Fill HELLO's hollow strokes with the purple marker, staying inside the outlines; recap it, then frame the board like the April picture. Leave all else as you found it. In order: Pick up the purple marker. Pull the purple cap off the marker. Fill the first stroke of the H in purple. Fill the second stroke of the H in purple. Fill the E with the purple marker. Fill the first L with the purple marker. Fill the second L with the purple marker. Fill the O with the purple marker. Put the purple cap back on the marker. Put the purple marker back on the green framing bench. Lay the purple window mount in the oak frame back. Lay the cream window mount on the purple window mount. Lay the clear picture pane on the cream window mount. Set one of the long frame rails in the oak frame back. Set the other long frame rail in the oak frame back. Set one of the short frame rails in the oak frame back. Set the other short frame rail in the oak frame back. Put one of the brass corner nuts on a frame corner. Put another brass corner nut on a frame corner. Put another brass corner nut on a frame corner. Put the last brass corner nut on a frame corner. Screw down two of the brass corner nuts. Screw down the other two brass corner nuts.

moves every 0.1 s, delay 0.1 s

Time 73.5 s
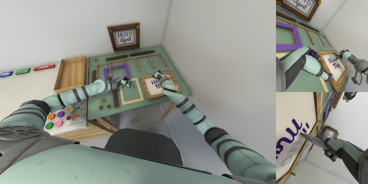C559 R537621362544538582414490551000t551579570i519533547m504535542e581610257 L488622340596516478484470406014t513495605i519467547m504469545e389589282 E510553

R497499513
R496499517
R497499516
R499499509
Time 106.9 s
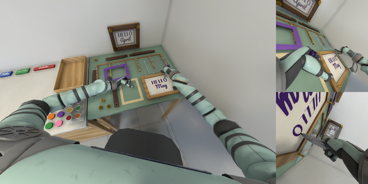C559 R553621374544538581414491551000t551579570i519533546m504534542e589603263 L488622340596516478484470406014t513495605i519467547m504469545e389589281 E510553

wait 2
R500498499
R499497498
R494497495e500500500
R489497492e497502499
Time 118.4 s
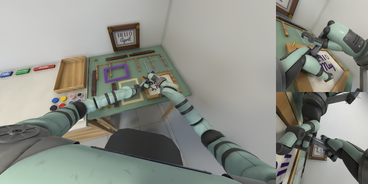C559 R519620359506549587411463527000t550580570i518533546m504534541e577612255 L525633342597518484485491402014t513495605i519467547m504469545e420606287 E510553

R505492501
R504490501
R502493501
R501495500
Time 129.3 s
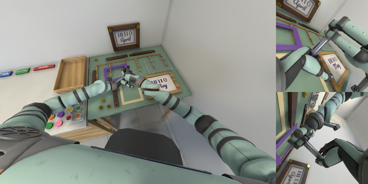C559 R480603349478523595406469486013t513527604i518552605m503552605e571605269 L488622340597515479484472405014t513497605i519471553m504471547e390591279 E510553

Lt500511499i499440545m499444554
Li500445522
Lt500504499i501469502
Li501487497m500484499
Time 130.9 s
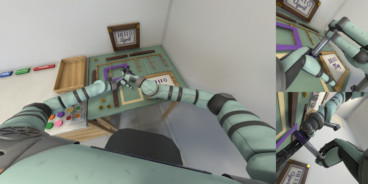C559 R480603349478522595406470485013t513527604i518551605m503552605e579578289 L488622340597515479484472405081t513511603i518411604m503411605e390592279 E510553

Re486449525
Re479448522
R500499498e473449518
Re466451513
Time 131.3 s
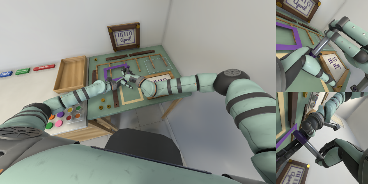C559 R480603349478522595406469485013t513527604i518551605m503552605e571555298 L488622340597515479484472405081t513511603i518411604m503411605e389591279 E510553

R502496500e474464507
R503492501e489480503 L500500498
R504488502e500487501 L500502498499500501500
R506482504e504485500 L500502498499500502500
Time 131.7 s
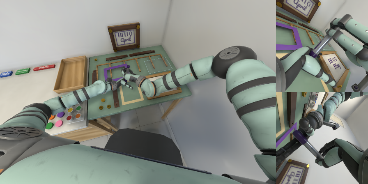C559 R481600349478523595406469485013t513527604i518551605m503552605e565544300 L488623340597516479484472405081t513511603i518411604m503411605e390591279 E510553

R506478505e506483499 L500502498500500503500
R506477505e507482498 L500503497499500504500
R505480504e505485498 L497503496498501506500
R505484503e503490499 L492501495498501509500
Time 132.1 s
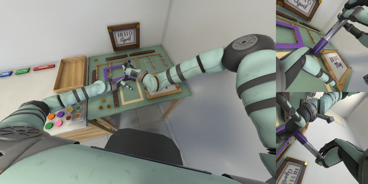C559 R483592352478523595406469486013t513527604i518551605m503552605e567536300 L487625339596520479485469406081t513511603i518411604m503411605e388586283 E510553

R508493501500504503500e507500499 L487499493497501512500
R514500500498510507500e511513499 L481497492495501515500
R519504500497513510500e512522499 L477494492495500518500
R520507499497514511500 L475492493495500519500
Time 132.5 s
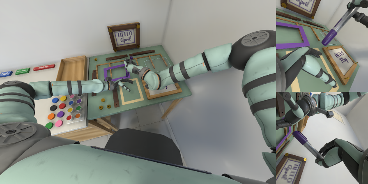C559 R488591353486524596407463495013t513527604i518551605m503552605e572540299 L481626336590536476491462408081t513511603i518411604m503411605e387556298 E510553

R520506499497514511500 L480493496496499514500
R520505499498515511500 L491496498498500507500
R519506499498515510500
R518506499497514510500e507524495
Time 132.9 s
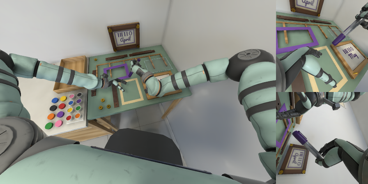C559 R498594353505528596418447520012t513527604i518551605m503552605e577552297 L473624335584549475498457410081t513511603i518411604m504411605e390542302 E510553

R519506499497514511500
R520505500498514511500
R520505500498514510500
R520505500497514510500
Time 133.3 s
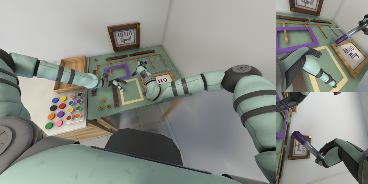C559 R506598353518534592431437536012t513527604i518551605m503552605e580563294 L473625335583549475498457410081t513511603i518411604m504411605e390542302 E510553

R519505500497515511500e502523492
R519506500497515511500
R519506500497514510500
R520505500498514510500
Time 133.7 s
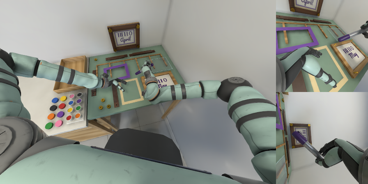C559 R515601354531543585452430553012t513527604i518551605m503552605e582574290 L473625335583549475498457410081t513511603i518411604m504411605e390542302 E510553

R520505500498514510500
R520505500497514511500
R520505500497515511500e498517491
R520505500497515510500
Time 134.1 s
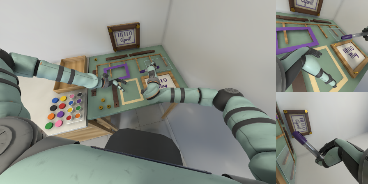C559 R525605354542554573480427565012t513527604i518551605m503552605e582583285 L473625335583549475498457410081t513511603i518411604m504411605e390542302 E510553

R520505500497514510500
R520505500498514510500
R520505500498514510500
R520505501497514510500
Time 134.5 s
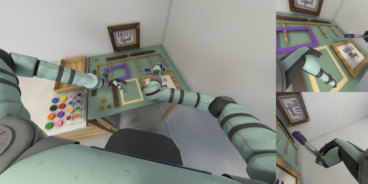C559 R532607354547562562503428570012t513527604i518551605m503552605e580590280 L473625335583549475498457410081t513511603i518411604m504411605e390542302 E510553

R521505501497514510500
R521505501497514511500e494509494
R521505500497515511500e493508495
R521505500497515510500
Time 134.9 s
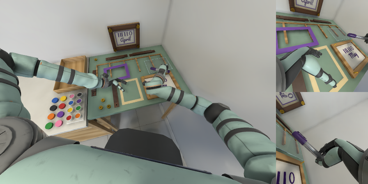C559 R541611355548573548529435570012t513527604i518551605m503552605e578595277 L473625335583549475498457410081t513511603i518411604m504411605e390542302 E510553

R520505501497514510500
R521505501497514510500
R521505500498514510500
R522505500498514510500
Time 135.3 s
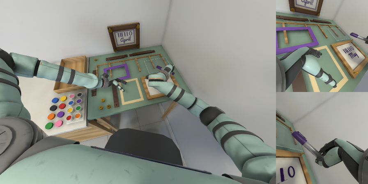C559 R550614355545583534554445564012t513527604i518551605m503552605e574599275 L473625335583549475498457410081t513511603i518411604m504411605e390542302 E510553

R521505501497514510500
R522505500497514510500
R521505500497514510500e494499503
R522505501497515510500
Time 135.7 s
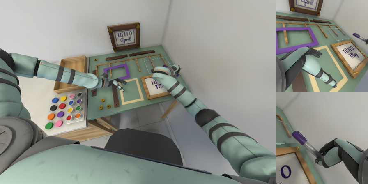C559 R560618355537591521574458552012t513527604i518551605m503552605e571600274 L473625335583549475498457410081t513511603i518411604m504411605e390542302 E510553

R521505501497514511500
R521505500497514510500m501495498
R522507500497514510500
R522510500497514510500
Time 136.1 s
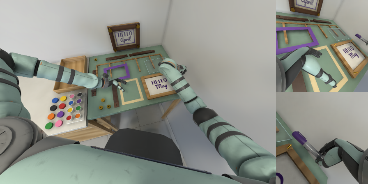C559 R570622355523597508591475533012t513527604i518551605m504552605e568599276 L473625335583549475498457410081t513511603i518411604m504411605e390542302 E510553

R518514499498511508500
R510520499499506505500
R505519499500503502500e504497502
R503512499500502501500
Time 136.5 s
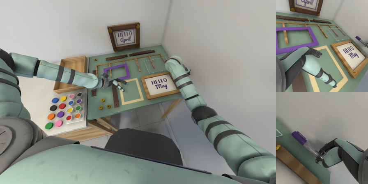C559 R574630356516599504596484523012t513527604i518551605m504552605e568598277 L473625335583549475498457410081t513511603i518411604m504411605e390542302 E510553

R502505499
R501501499
hold
hold
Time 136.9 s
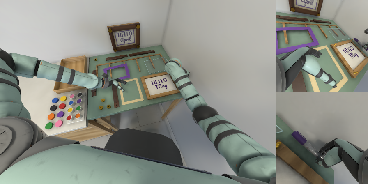C559 R575632356515599503596484522012t513527604i518551605m504552605e568598277 L473625335583549475498457410081t513511603i518411604m504411605e390542302 E510553

hold
R501504498503500500500
R502509498505499501500
R502509499504499501500
R502508499503500501500
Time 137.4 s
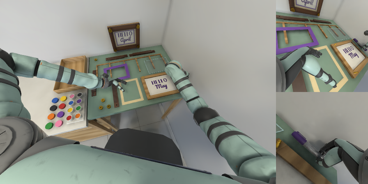C559 R575635356515599508596484522012t513527604i518551605m504552605e570600275 L473625335583549475498457410081t513511603i518411604m504411605e390542302 E510553

R501507499502500501500
R501505499
R501502499
hold
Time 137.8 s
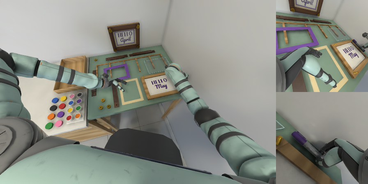C559 R575638356514599510596484522012t513527604i518551605m504552605e570600275 L473625335583549475498457410081t513511603i518411604m504411605e390542302 E510553

hold
Rt501506499i499496499m500497499
Rt499500500i500499500m500499500
Rt500499500i500501500m500501500
Rt500498500i500502500m500502500
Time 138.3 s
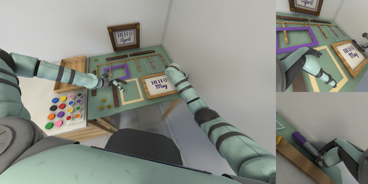C559 R575638356514599510596484522014t513526604i518552605m504552605e570600275 L473625335583549475498457410081t513511603i518411604m504411605e390542302 E510553

Rt500498500i500502500m500503500
Rt500497500i500503500m500503500
Rt500495500i500503500m500503500
Rt500495500
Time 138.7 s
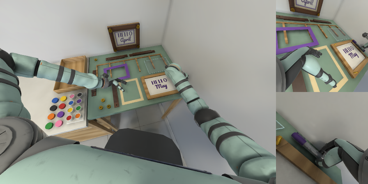C559 R575638356514599510596484522018t513525604i518555605m504556605e570600275 L473625335583549475498457410081t513511603i518411604m504411605e390542302 E510553

Rt500495500
Rt500496500
hold
hold
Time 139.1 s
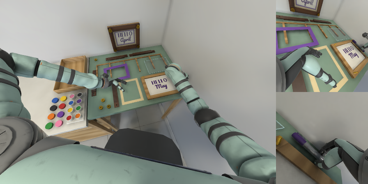C559 R575638356514599510596484522024t513521603i518557605m504557605e570600275 L473625335583549475498457410081t513511603i518411604m504411605e390542302 E510553

hold
R500498499
R500496499t500498501
R500493499
R498486498t500501501i500501500m500501500
R495476497
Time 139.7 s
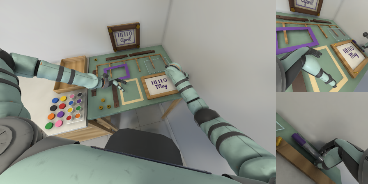C559 R575635356514599510596484522026t513519604i518557605m504557605e570600275 L473625335583549475498457410081t513511603i518411604m504411605e390542302 E510553

R495476497t500501500i500501500m500501500
R497487498i500501500
hold
hold
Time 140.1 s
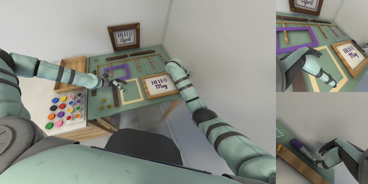C559 R573629355514599510596485522026t513520605i518558605m504558605e568600275 L473625335583549475498457410081t513511603i518411604m504411605e390542302 E510553

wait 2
Li499500500m500501500
Li498500500m500513500
Li497500500m500539488
Li496500500m501546471
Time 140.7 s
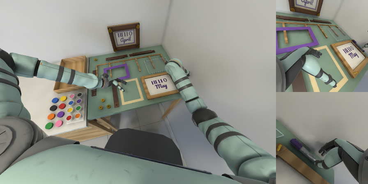C559 R573629355514599510596484522026t513520605i518558605m504558605e568600275 L473625335583549475498457410079t513511603i516411604m503427604e390542302 E510553

Lm502536461
Lm502516469
hold
hold
